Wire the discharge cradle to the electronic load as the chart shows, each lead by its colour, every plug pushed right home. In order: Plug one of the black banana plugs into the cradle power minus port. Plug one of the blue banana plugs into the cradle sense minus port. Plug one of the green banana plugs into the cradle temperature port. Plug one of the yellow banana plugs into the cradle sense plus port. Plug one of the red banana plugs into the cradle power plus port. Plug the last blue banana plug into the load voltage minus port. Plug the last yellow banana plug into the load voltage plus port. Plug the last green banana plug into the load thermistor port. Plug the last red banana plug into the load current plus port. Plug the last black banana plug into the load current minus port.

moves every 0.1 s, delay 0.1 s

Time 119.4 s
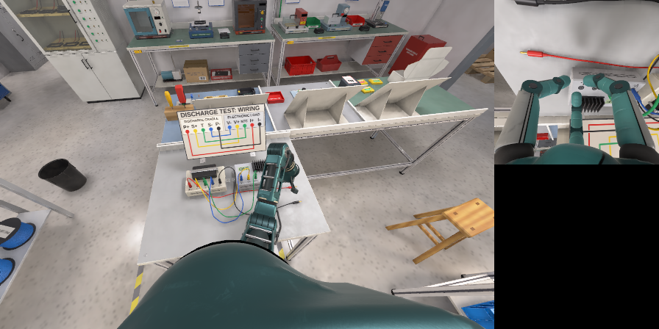C552 R537674362488597522403484519025t500479652i518511652m482510652e511634291

R506506503495493483500
R506506503496493483500
R506507502496493483500
R505507502495493483500
R505507502495494482500
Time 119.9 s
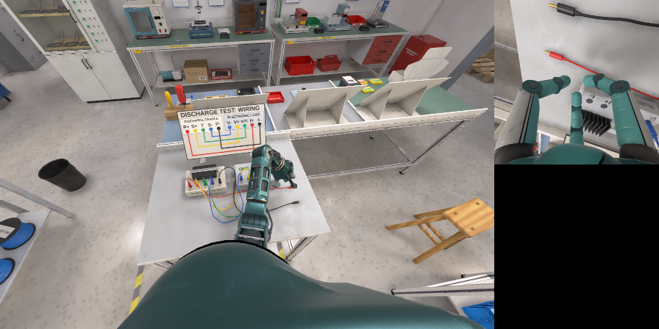C552 R542678363520597512402520504025t500479652i518511652m482510652e505634292

R506506503496494482500
R506507503496493483500
R506507502495493484500
R505506502496494486500
R504504502497495489500
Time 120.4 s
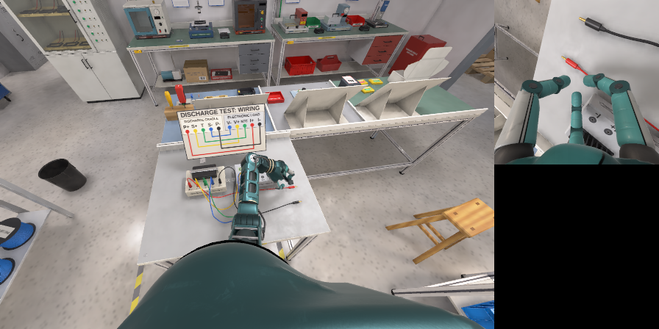C552 R546681364546588509412547491025t500479652i518511652m482510652e501634292

R503503501498497492500
hold
R500500500500499499500
R500500500
hold
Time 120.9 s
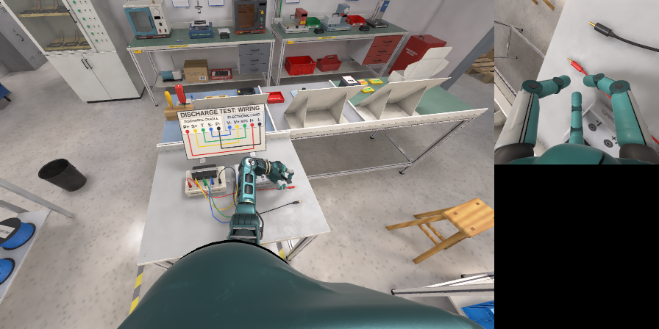C552 R547682365554584509418555486025t500479652i518511652m482510652e500634292

hold
hold
R507506499500501500500
R514513497
R516520497500501500500
R515524497
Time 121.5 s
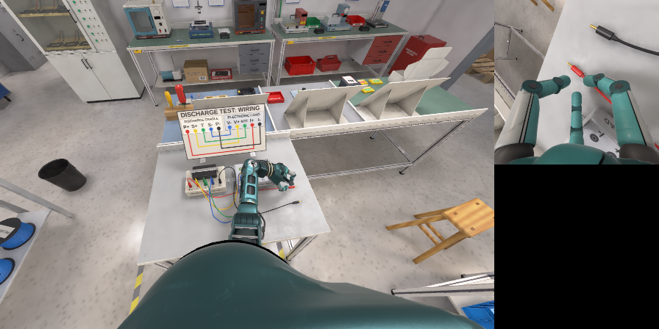C552 R551686364554584508417555487025t500479652i518511652m482510652e501634292

R509521498500501501500
R503515499
R500508500
hold
R499504500500500500500i500500501m499500501
